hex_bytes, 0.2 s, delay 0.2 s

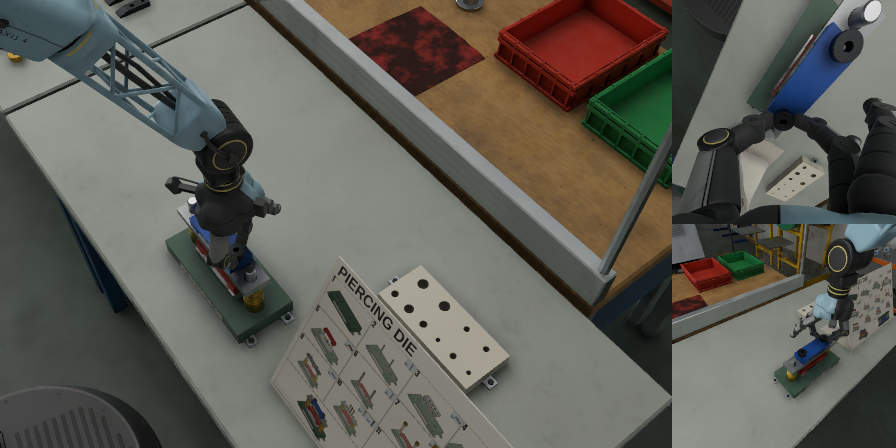R -168 1100 763, 0 100 0, 33 0 94, 24, tips 0 -25 176, 30 108 169, 0 22 177, -30 104 173. Base. Camera 2118, 0 80 59, 100 0 0

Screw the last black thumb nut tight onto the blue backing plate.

7FA8048027FE805D07F0B8008008008007C78198008008008007F9810800800800
